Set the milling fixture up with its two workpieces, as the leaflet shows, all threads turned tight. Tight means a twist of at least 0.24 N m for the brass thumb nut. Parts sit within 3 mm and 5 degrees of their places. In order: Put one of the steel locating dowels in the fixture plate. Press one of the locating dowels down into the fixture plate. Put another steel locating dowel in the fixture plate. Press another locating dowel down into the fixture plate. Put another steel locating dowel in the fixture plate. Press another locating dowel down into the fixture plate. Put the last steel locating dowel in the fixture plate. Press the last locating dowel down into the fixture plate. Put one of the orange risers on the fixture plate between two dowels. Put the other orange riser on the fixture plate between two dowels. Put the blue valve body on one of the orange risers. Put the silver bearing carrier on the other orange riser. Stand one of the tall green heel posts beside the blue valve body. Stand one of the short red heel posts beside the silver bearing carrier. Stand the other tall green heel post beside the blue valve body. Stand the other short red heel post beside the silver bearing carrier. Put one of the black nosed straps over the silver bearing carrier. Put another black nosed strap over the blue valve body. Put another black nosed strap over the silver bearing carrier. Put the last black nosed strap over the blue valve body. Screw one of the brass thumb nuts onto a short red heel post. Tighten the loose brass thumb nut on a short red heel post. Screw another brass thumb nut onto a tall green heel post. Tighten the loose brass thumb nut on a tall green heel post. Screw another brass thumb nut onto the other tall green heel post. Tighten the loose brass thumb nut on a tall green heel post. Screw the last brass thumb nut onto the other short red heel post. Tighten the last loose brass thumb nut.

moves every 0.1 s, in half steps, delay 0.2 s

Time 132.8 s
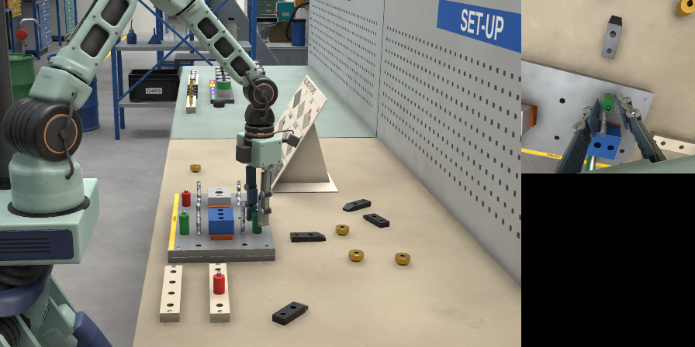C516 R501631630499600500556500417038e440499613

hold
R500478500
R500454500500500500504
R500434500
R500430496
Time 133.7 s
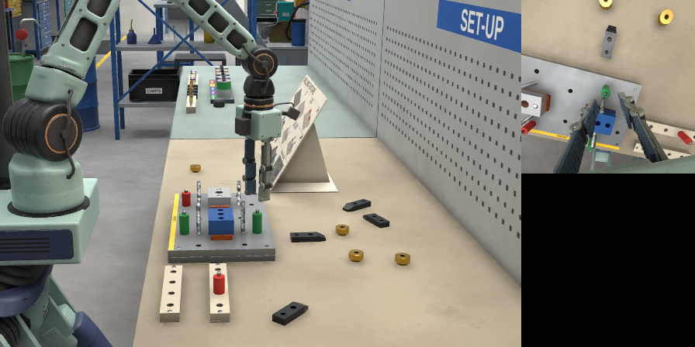C516 R500614628500600500556500417042e433492607

R477506407
R475510403500498500500
R477512402
R477512402e489488468
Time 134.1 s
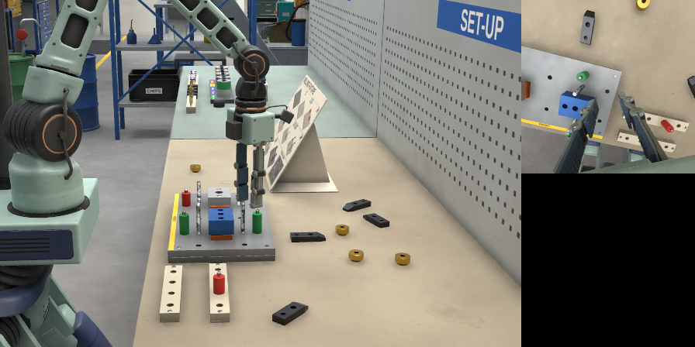C516 R496613612499600500556501417042e430487597

R475514403e492490470
R476514405e496490469
R478512404499500498500e499492470
R477514402e501494470
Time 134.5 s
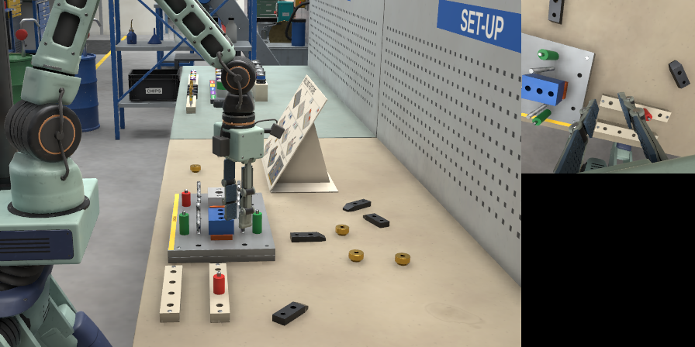C516 R490616588500600501557501418042e428484589

R477516407
R480516418
R485520436
R491522458
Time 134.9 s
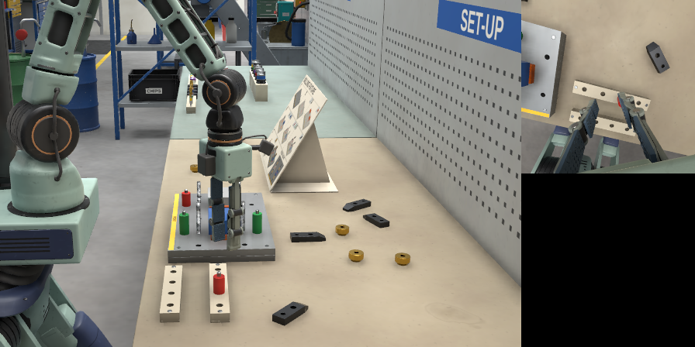C516 R485619567501600501557500418042e428483582

R495516480
hold
hold
hold
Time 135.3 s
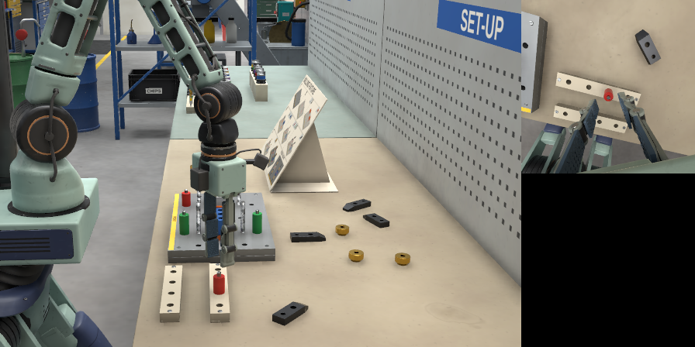C516 R483623559501600501557500418042e432484580

R500516500
R499534498499502503500
R499546498
R502544499
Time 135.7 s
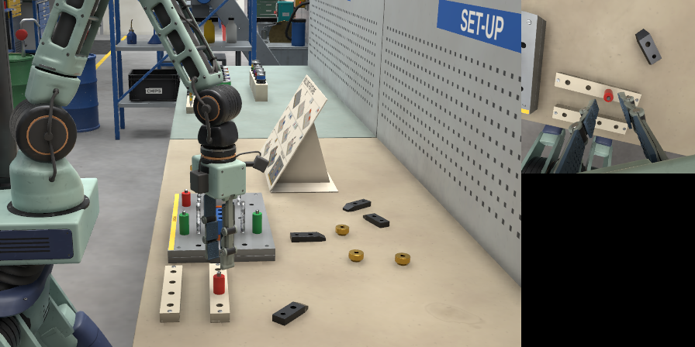C516 R483625559500600500556500417042e433484580

R498538501
R498528501
R500516500
hold
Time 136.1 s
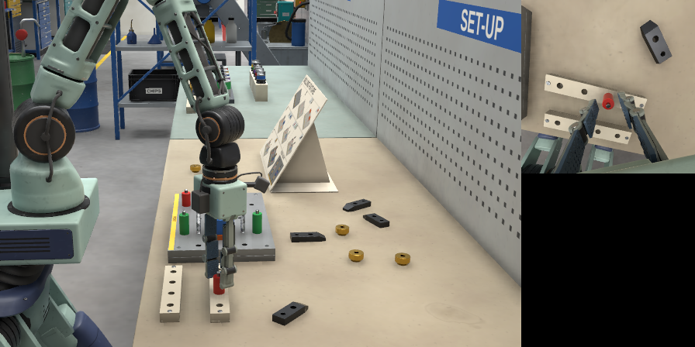C516 R483635559499600500556500417042e443489581

hold
R500498500500500500468
hold
R500500500
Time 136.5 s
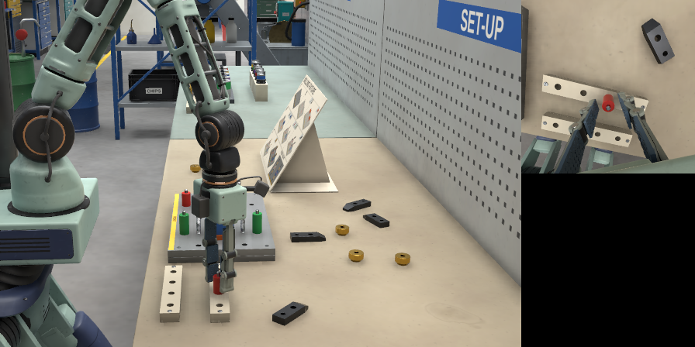C516 R483636559499600500556500417042e445490581

hold
hold
hold
hold
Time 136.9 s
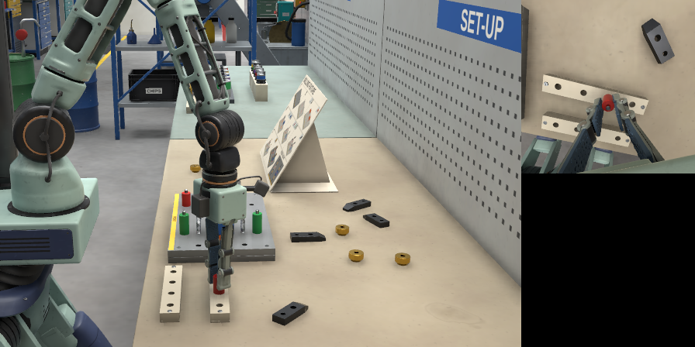C516 R483636559499600500556500417021e444490581

hold
R501476502
R501452506
R502444528
R505446551
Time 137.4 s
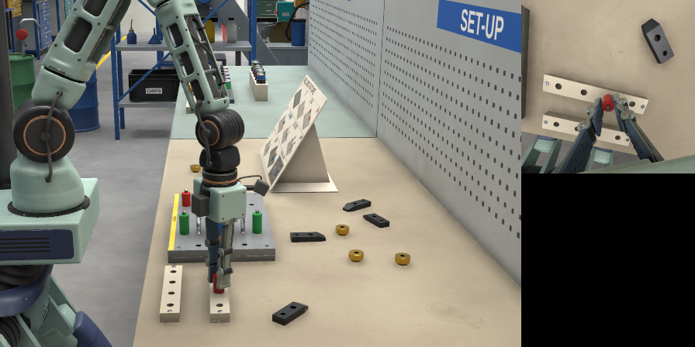C516 R483634559499600500556500417021e443489581

R509454573500500500500
R511462590
R511466597e468494525
R511468597
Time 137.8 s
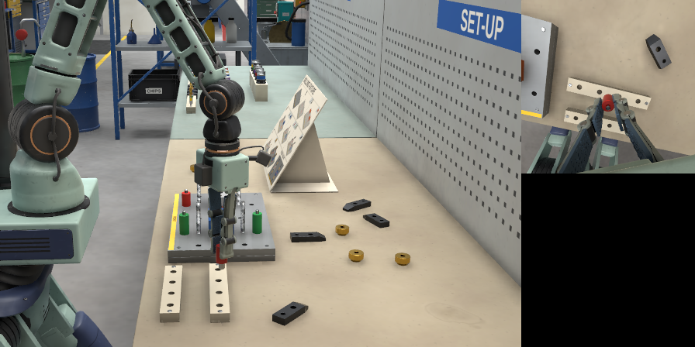C516 R484622570500600500556500417021e431484583

R510466599
R511466597
R512466599
R512468599
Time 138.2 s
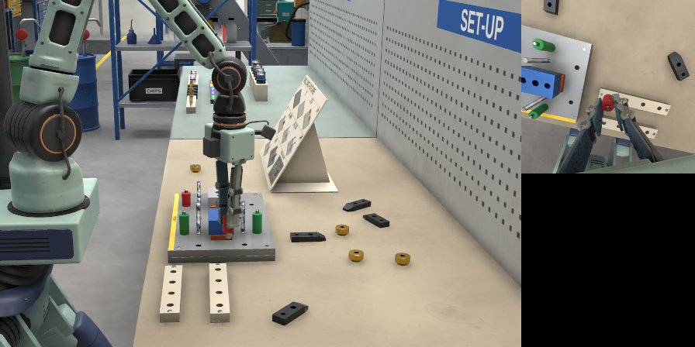C516 R487615591500600499556500417021e425483588

R510470599
R510472598
R510478599
R513488600e507520550
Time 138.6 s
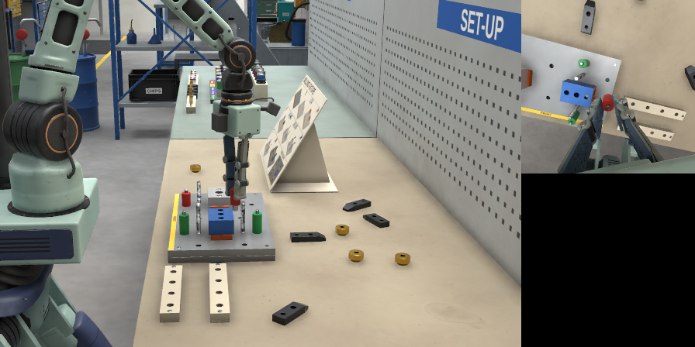C516 R489608613499600500556500417021e423484593

R513500600
R511510601
R512516603
R510520599
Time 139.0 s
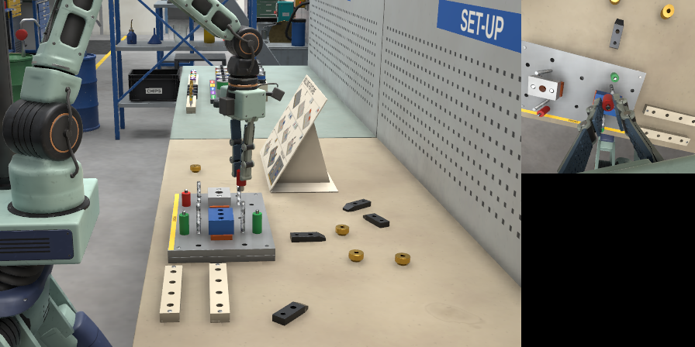C516 R492605635499600500556500417021e425488604

R512524599501500497500
R512524599
R512528594
R510534589
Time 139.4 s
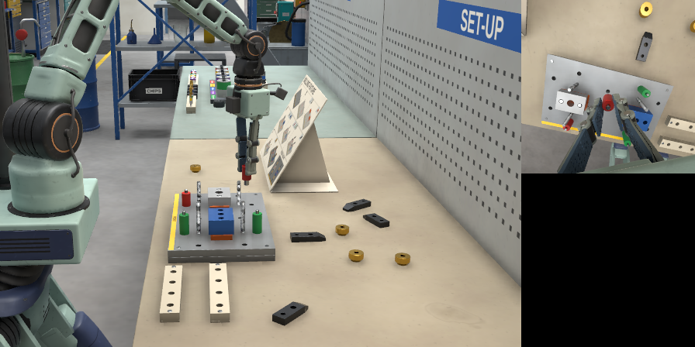C516 R494609658499600499556500417021e429497617

R508544563e514546547
R505550533
R502554513
R501548502
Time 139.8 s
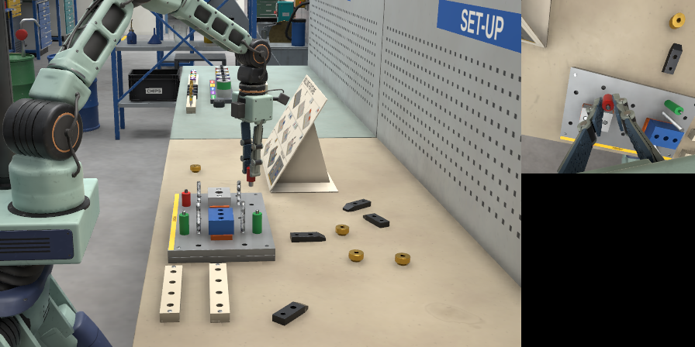C516 R496617676499600499556500417021e434508629

R500528500
hold
R501500497
hold
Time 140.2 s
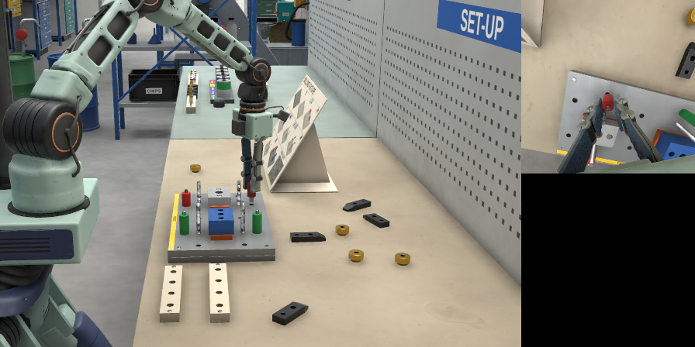C516 R497627678500600500556500417021e436512632

hold
R501502502
R501508502501500502500
R501510502
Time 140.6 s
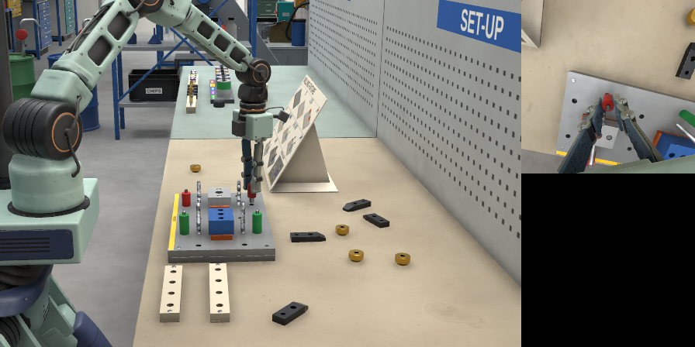C516 R497627677500600500556500417021e436512632

R501508502
R500508500
R500510500
R502512499
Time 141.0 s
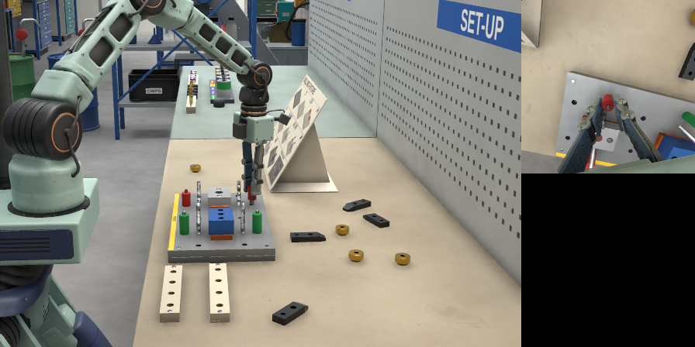C516 R497629678499600500556501417021e437513633

R502510499
R502508499
R500508500
R500508500
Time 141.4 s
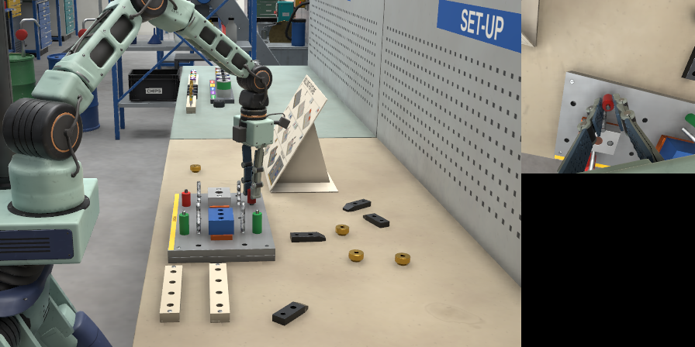C516 R497631678499600501556501417021e438514633

R502508499
R502508499
hold
hold
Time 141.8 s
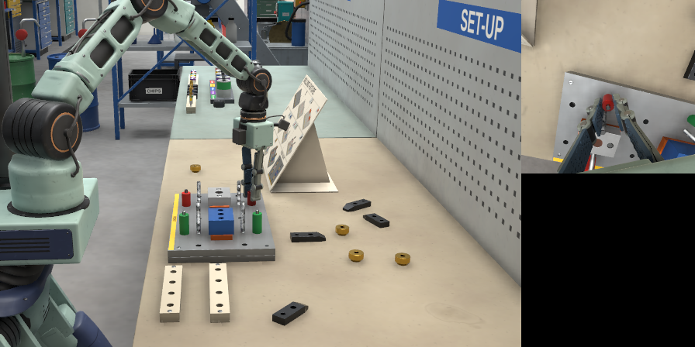C516 R497633678499600501556501417021e438515634

hold
R503510501498498501500
R503512501
R503514501
R503518501
hold
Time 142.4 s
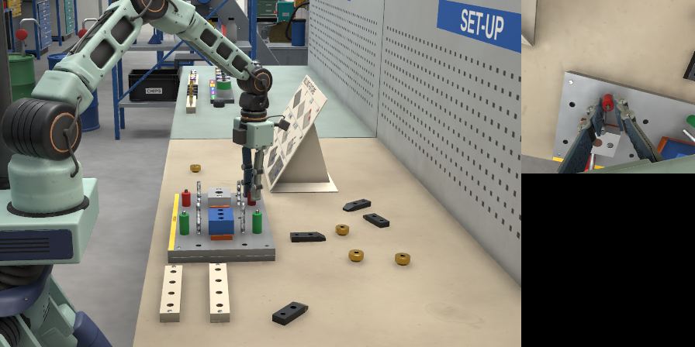C516 R497633678498600500557501418021e438515634

R503502501
hold
hold
hold
hold
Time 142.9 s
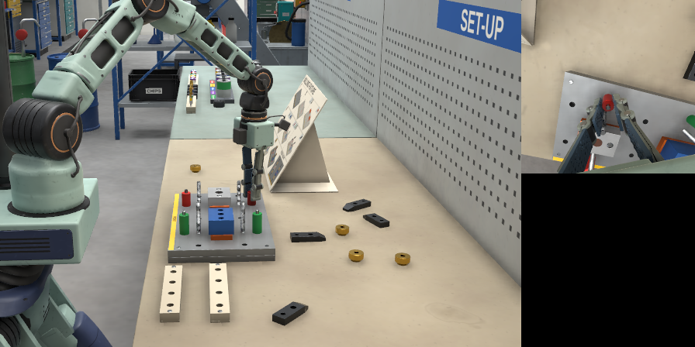C516 R497633678498600500557501418021e438515634

hold
R500500500500500500500
hold
hold
hold
R500500500500500500511
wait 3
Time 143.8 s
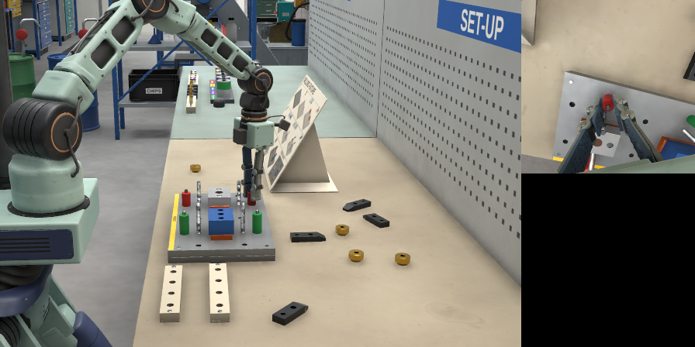C516 R497633678498600500557501418022e438515634

R500498500
R500484500499500498500
R498468501
R498464501
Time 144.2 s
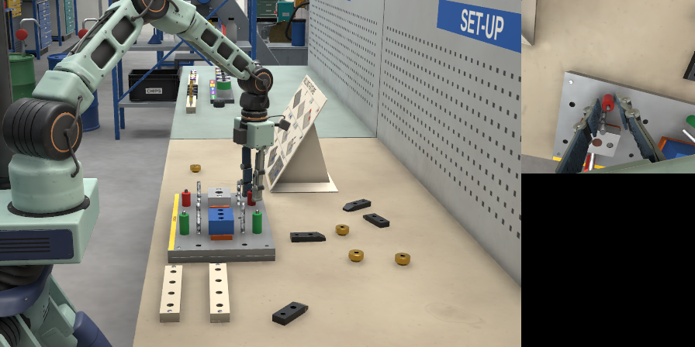C516 R497633678498600500557501418032e438515634

R500470500
R500484500
R500494500
hold
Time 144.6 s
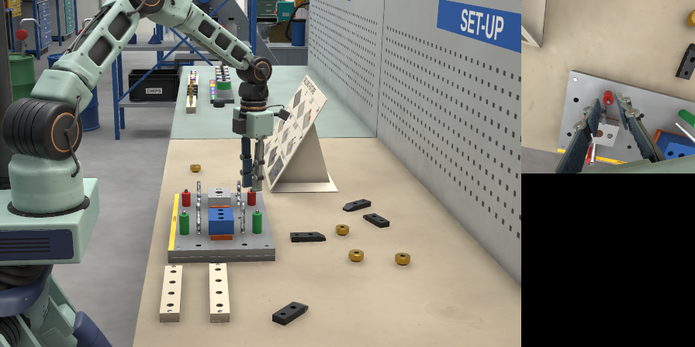C516 R497626678499600500557500418032e436512632

hold
R500502500500500500468
hold
R500500500
hold
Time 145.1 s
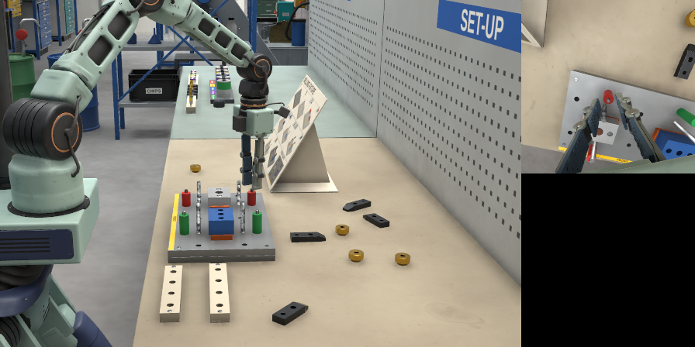C516 R497625678499600499557500418032e436512632

hold
hold
R500502500
R500510500
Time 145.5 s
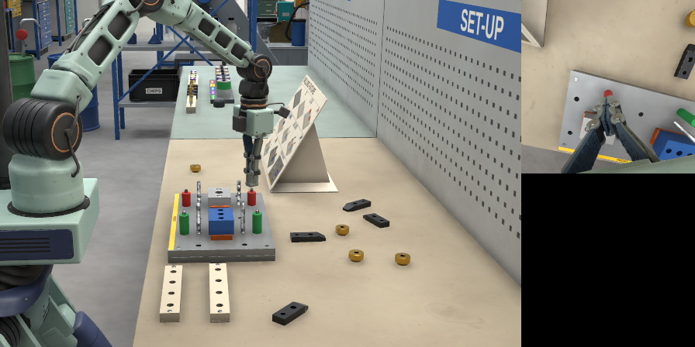C516 R497625678499600499557500418000e436512632

R500518500
R499522498
R497524499
R497532499
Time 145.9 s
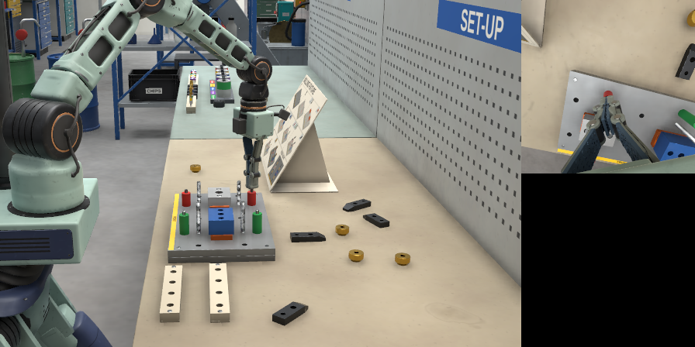C516 R497627678499600499557500418000e437513632

R497540499
hold
hold
R499522498500500500500
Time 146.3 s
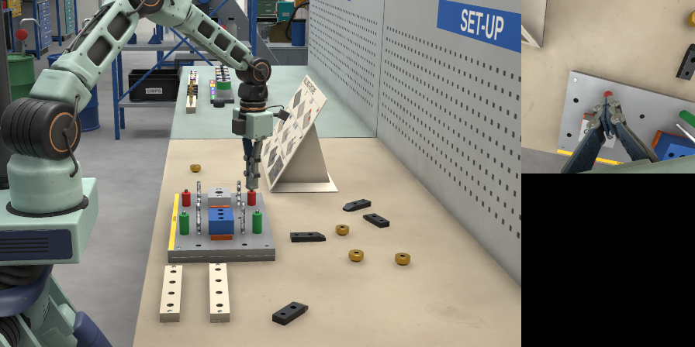C516 R497627678500600500557500418000e437513632

R500502500499500498540
R500476500499500498540
R502450499500500500540
R510440488502502499537
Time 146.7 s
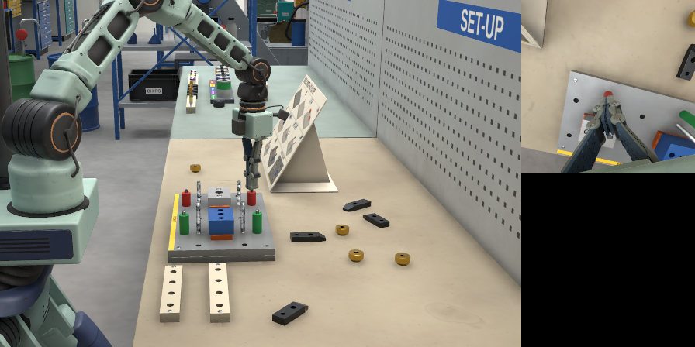C516 R497627678500600500557500418000e436512632

R521454474500506500500
R537480453500514500500
R552506437500524500500e521500488
R558524427500530500500e530510492
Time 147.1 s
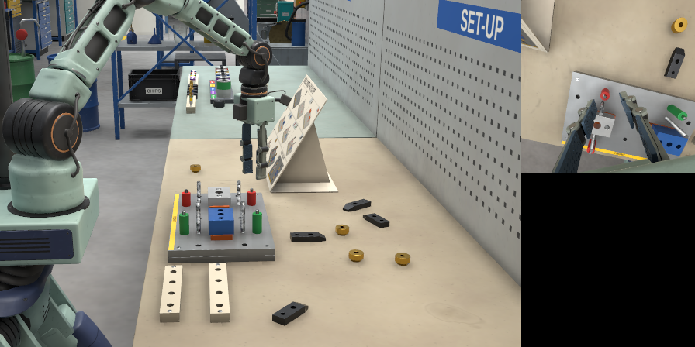C516 R499616675501600501555500417050e435507628

R559536425500530500500e538514491
R564542420500532500500e544520490
R563542423500532500500e545524492
R562542421500532500500e546526489
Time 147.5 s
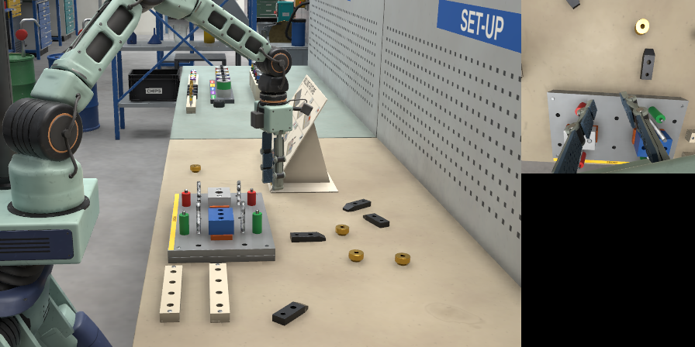C516 R509619662501600501540500408050e441508625

R558542427500528500500
R544542445500520500500
R529538464500512500500
R512522483
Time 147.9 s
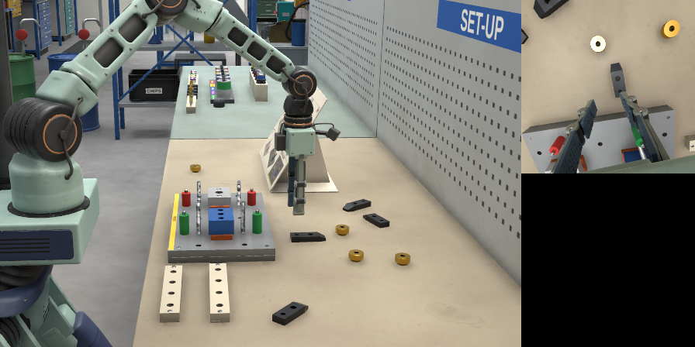C516 R524629643500600501514501401050e451514622

hold
hold
hold
hold
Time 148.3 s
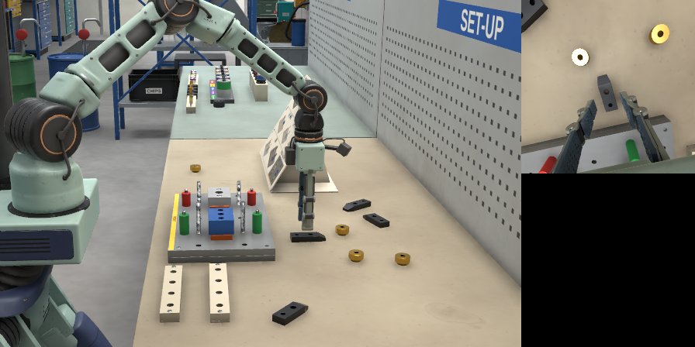C516 R528635638500600501509501400050e456517621

R500520500
R500538500
R500542500
R500534500
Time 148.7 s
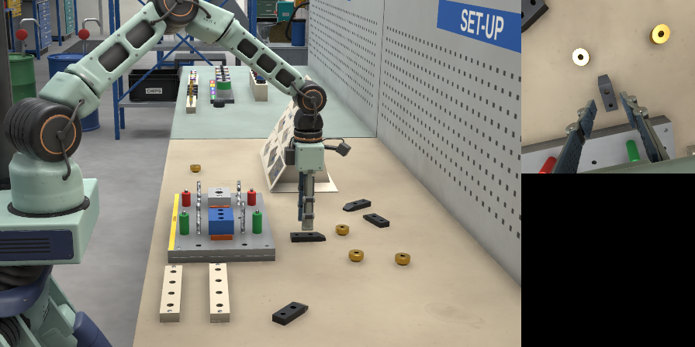C516 R528636638500600501509501400050e456518622

R500520500
hold
hold
R500500500500500500467
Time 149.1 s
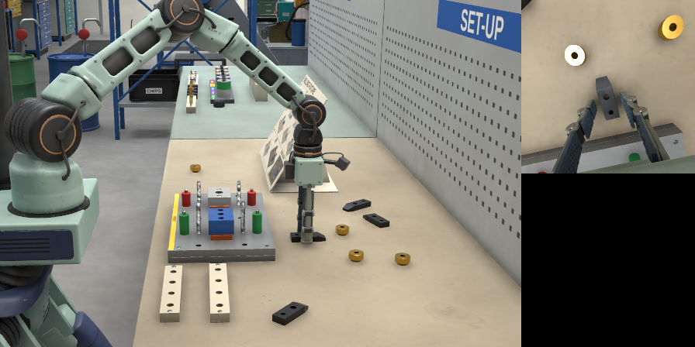C516 R528644638500600501509501400050e458522623

hold
hold
hold
hold
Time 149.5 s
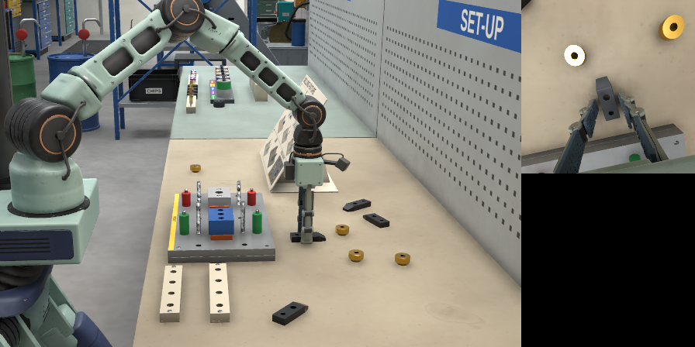C516 R528644638500600501509501400037e458522623

hold
hold
hold
R496472502
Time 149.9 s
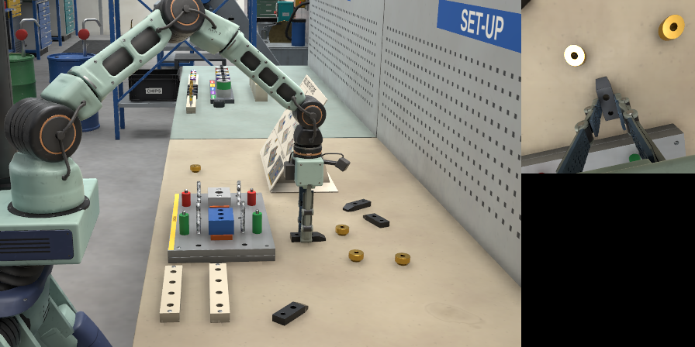C516 R528644638500600501509501400027e458522623

R490446507
R472434516
R451436526
R431444536
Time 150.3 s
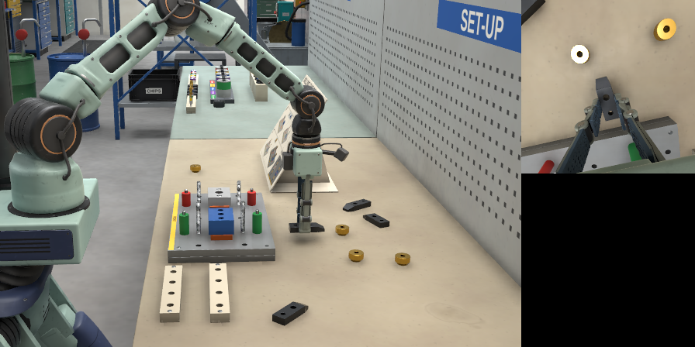C516 R526636639500600501509501400027e456518622

R418454542e430456512
R415460546
R414462548498502501500
R415464546
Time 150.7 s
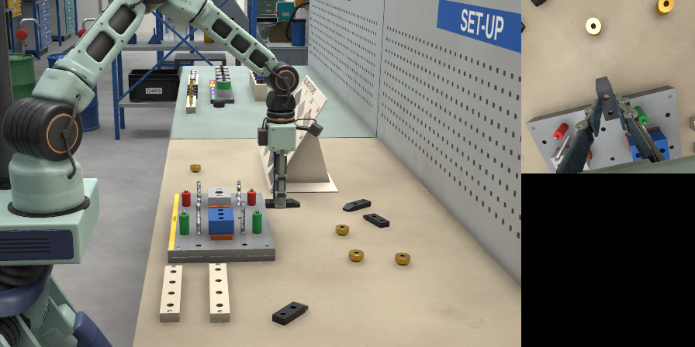C516 R513626646501600501509501400027e443507623

R414464546
R414468546
R410476548
R410486548
